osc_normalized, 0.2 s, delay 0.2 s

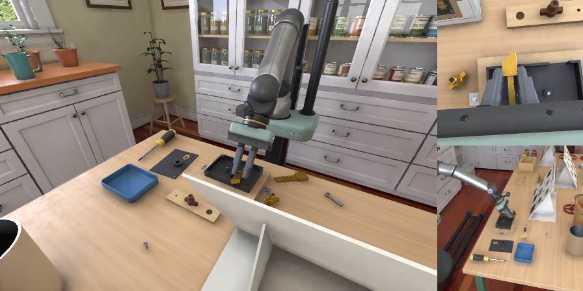R 744 116 61, 56 0 -83, 0 -100 0, 19. Base. Camera 1128 287 397, -73 -45 -52, -52 85 -1

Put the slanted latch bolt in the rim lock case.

[0.000, 0.000, 0.000, 0.000, 0.000, 0.000, 1.00, 0.000, 0.000, 0.000]
